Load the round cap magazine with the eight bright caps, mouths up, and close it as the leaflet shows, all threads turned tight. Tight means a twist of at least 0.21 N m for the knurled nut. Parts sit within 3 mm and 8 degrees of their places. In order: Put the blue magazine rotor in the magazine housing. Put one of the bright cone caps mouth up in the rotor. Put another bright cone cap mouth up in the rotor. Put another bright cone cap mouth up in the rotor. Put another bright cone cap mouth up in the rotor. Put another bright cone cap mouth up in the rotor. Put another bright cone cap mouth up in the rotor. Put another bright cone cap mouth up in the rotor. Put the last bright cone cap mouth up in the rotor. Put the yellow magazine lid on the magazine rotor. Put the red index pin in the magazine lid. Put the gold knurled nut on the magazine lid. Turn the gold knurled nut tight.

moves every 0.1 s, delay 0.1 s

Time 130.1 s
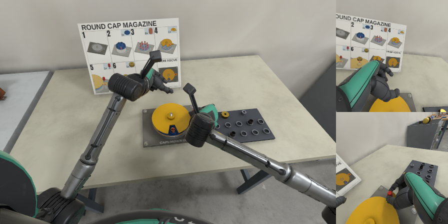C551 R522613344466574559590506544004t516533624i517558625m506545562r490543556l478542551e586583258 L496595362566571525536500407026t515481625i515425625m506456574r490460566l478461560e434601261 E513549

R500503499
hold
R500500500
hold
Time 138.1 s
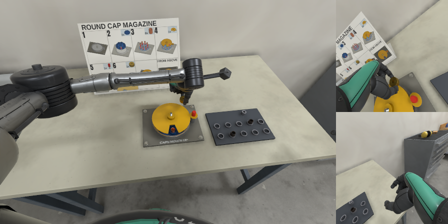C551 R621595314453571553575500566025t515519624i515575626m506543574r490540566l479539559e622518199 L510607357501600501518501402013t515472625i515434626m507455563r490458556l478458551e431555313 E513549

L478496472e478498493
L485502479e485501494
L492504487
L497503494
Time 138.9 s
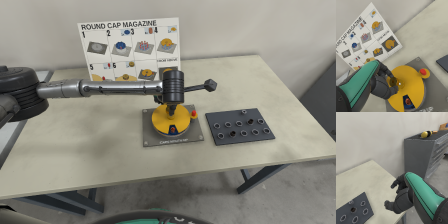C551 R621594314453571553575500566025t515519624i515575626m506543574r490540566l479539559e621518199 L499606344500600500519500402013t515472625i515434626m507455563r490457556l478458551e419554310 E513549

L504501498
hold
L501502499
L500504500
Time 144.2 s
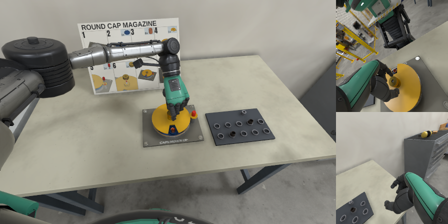C551 R621595314453571553575500566025t515519624i515575626m506543574r490540566l479539559e621518199 L500611344499600500462499593024t515480624i515426625m507456569r490460560l479460555e436544317 E513549

L500500499500444499500r500500504l500500502
L500499499501444499500r500500502
L500499499501446499500r500500502e455488481
L500499499501452499500l500500501
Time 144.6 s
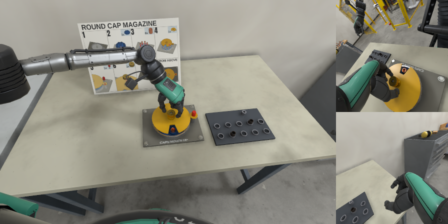C551 R621595314453571553575500566025t515519624i515575626m506543574r490540566l479539559e621518199 L500611344499600500406499535024t515480624i515426626m507456574r490460565l478460558e415543311 E513549

L500499499501459499500
L500500499501463499500
L500499499501464500500
L500499499501465500500l501501501
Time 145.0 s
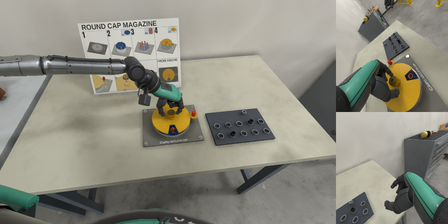C551 R621595314453571553575500566025t515519624i515575626m506543574r490540566l479539559e621518199 L500611344499600500403499476024t515480624i515426626m507456574r490460566l478460559e404537307 E513549

L501499499501465500500
L501500499500461500500
L501499500501457500500
L501499501501452500500
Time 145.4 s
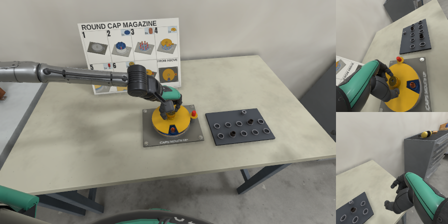C551 R621595314453571553575500566025t515519624i515575626m506543574r490540566l479539559e622518199 L500611343500600499430499429024t515480624i515426626m507456574r490460566l479461559e403538306 E513549

L501499501501448500500e527514514
L500499500501445501500
L500499500501444501500
L501500500500444501500e549518514
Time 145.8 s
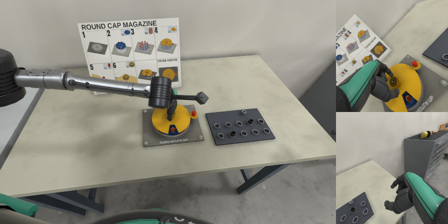C551 R621594314453571553575500566025t515519624i515575626m506543574r490540566l479539559e621518199 L500610343501600500499500400024t515480624i515426626m507456574r490460566l479461559e413544310 E513549

L501500499500444502500
L500500499500444502500e550510509
L500501498499444502500e548495509
L500499499499449502500e541485508
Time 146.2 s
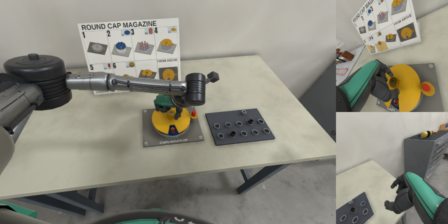C551 R621595314453571553575500566025t515519624i515575626m506543574r490540566l479539559e621518199 L500611343501600500572499431024t515480624i515426626m507456574r490460566l479461559e432551315 E513549

L500498499500460501500e531483506
L500499499499473501500e519489503
L500499500499487501500
hold
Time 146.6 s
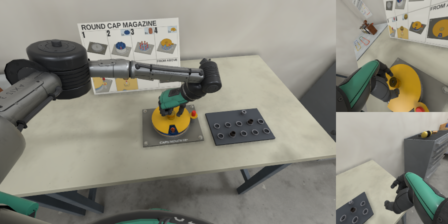C551 R621595314453571553575500566025t515519624i515575626m506543574r490540566l479539559e621518199 L500611343500600500597500476024t515480624i515426626m507456574r490460566l479461559e445545317 E513549

hold
Lt500498500i500503500
Lt500492500i500509500
Lt500489500i500506500
Lt500496500i500507500
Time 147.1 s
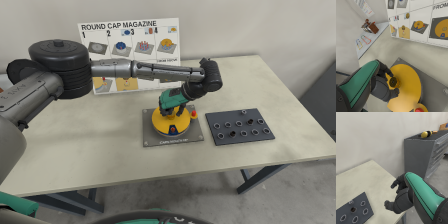C551 R621595314453571553575500566025t515519624i515575626m506543574r490540566l479539559e621518199 L500611343500600500597500477020t515478624i515429626m507456574r490460566l479461559e446545317 E513549

Li500503500
Lt501494498i501510497r500500499l500500499
Lt502486496i503515495m500500497r500500497l500500497
Lt502481495i503519494l501500497
Lm500500497r500500497
L500499499500505500500m500500497r500500497l501499498e497493501
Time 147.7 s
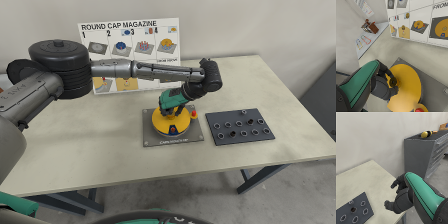C551 R621595314453571553575500566025t515519624i515575626m506543574r490540566l479539559e621518199 L500611343500600500597500477013t515473624i515435625m507456571r490460563l479461557e446545317 E513549

L500500499500512500500m500500497l501499498e497484503
L500500499500521499500m500500497r500500497l500500498
L500500499499529500500m500500497l500500498
L499500500499540500500t500483495i503519494m500500497r500499497l500500498
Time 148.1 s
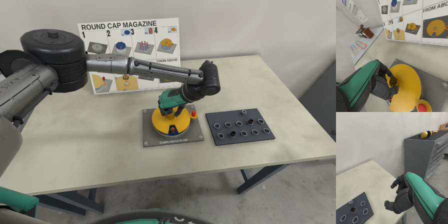C551 R621595314453571553575500566025t515519624i515575626m506543574r490540566l479539559e621518199 L500611343500600500592500460013t516473624i515434625m507456568r490460560l479460554e444540318 E513549

L499500500500549500500e469481499
L499500499500552499500m500500497r500499498l500499498
L499500499499553499500
L499501499499554500500
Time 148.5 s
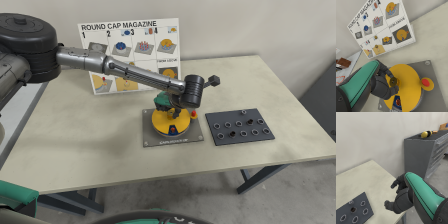C551 R621595314453571553575500566025t515519624i515575626m506543574r490540566l479539559e621518199 L500611343500600500548500412013t516473624i515435625m507456564r490459558l479460552e432534318 E513549

L499501499500554500500t499483495m500499499r499499499l500499499
L498501499499554499500
L498501499499553499500e463488483
L498501499499549499500
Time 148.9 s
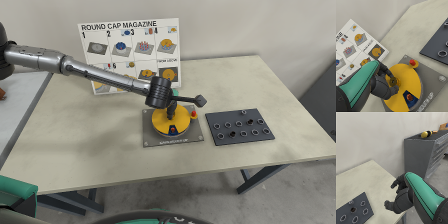C551 R621595314453571553575500566025t515519624i515575626m506543574r490540566l479539559e621518199 L500611343499600500470499405013t516472624i515434625m507455563r490458556l478458551e414530312 E513549

L498501499499544499500e487483492
L498501499499539499500
L497501500499532499500
L497501501499526500500e506489501
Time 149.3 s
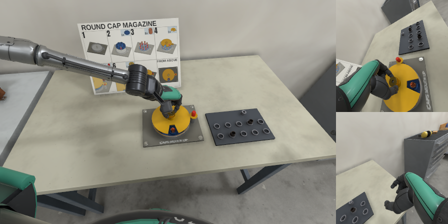C551 R621595314453571553575500566025t515519624i515575626m506543574r490540566l479539559e621518199 L500611343500600500417500444013t515472624i515433626m507455562r490458556l478458551e408523309 E513549

L498501501499524500500e500507501
L498501500499525500500e493526499
L499501500499529500500e492539498
L499501500499535500500e499543500
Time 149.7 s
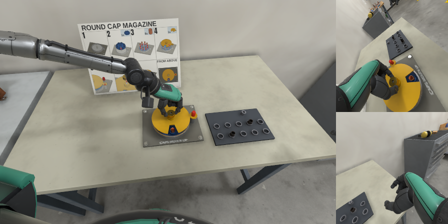C551 R621595314453571553575500566025t515519624i515575626m506543574r490540566l479539559e621518199 L500611343500600501402500479013t515472624i515433626m507455562r490458556l478458551e408524309 E513549

L499501500499539500500
L499501500498545500500
L499501501498551500500
L499501501498554500500
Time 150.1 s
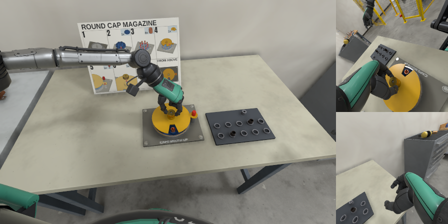C551 R621594314453571553575500566025t515519624i515575626m506543574r490540566l479539559e621518199 L500610343500600501406499535013t515472624i515433626m507455562r490458556l478458551e412538311 E513549

L499501501499554500500e551507515
L500500501499554500500
L500500500500554501500e553497509
L500500500500554501500
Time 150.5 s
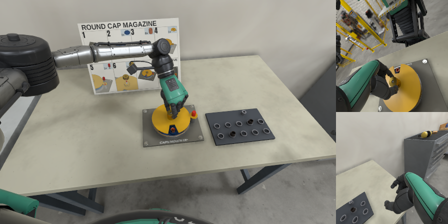C551 R621595314453571553575500566025t515519624i515575626m506543574r490540566l479539559e621518199 L500611343501600500459501591013t515472624i515433626m507455562r490458556l478458551e432542317 E513549

L500500501500554501500e546494502
L500500501500554501500
L500499500500551501500
L500499500500542501500e519492500
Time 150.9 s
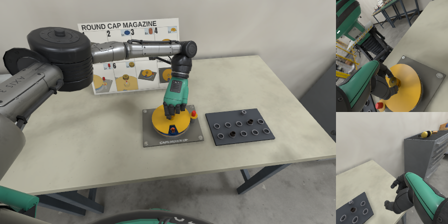C551 R621595314453571553575500566025t515519624i515575626m506543574r490540566l479539559e621518199 L500611343502600500537500593013t515472624i515434626m507455562r490458556l478458551e450540318 E513549

L500500500500531501500
L500500500501516501500
L500499500501505501500
hold
